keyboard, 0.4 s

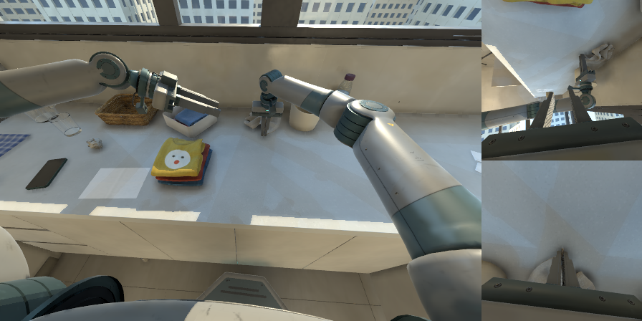R 117 504 645, 1 99 10, -100 0 10, 4. L -81 263 460, 86 47 19, -22 0 98, 37. Base. Head 6 48. Camera 519, 0 74 67, 100 0 0

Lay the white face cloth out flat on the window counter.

R> r25 s1 i3 q2
